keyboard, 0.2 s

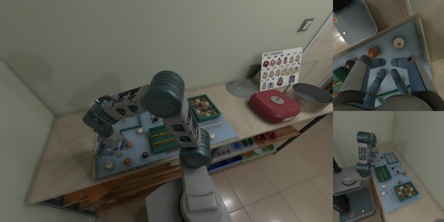R -251 623 314, 0 100 0, -60 0 80, 25, tips 0 -22 157, 22 0 157, 0 22 157, -21 0 157. Base. Camera 704, 0 73 69, 100 0 0

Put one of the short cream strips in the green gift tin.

> a47 f1 s16 q12 x1
